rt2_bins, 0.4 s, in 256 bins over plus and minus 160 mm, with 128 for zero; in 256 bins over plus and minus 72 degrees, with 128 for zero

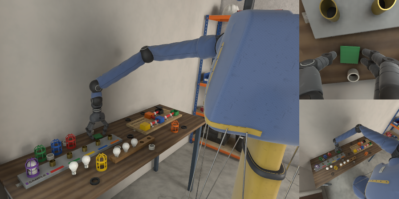R 868 -210 25, 0 0 -100, 62 79 0, 73, tips 0 -49 176, 15 47 178, -15 47 178. Base. Camera 239 964 744, 21 -92 -32, -97 -23 5

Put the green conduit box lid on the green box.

0 128 128 125 128 128 128 131 128 128 128 128 128 128 128 128 128 128 128 128
